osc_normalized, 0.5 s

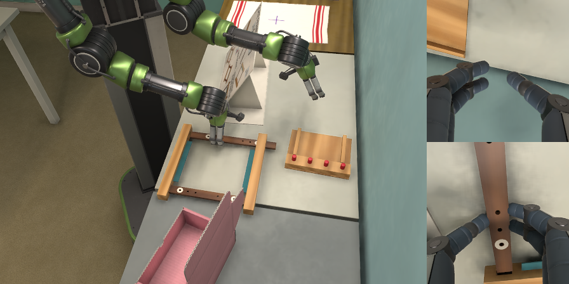R 228 193 24, 2 -3 -100, 83 -55 3, 21, tips 0 -18 145, 12 19 146, -12 20 146. L 258 533 132, 23 40 -89, -92 39 -5, 21, tips 0 20 145, 12 -19 147, -12 -18 147. Base. Camera 1054 -60 1008, -63 17 -76, 34 94 -6

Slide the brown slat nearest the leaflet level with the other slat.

[-0.031, -0.040, 0.005, 0.000, 0.000, 0.000, 0.90, 0.000, -0.008, 0.005, 0.000, 0.000, 0.000, 0.000, -0.006, -0.004, 0.000, 0.000, 0.000, 0.000, 0.000, 0.000, 0.66, 0.000, 0.000, 0.000, 0.000, 0.000, 0.000, 0.000, 0.000, 0.000, 0.000, 0.000, 0.000]
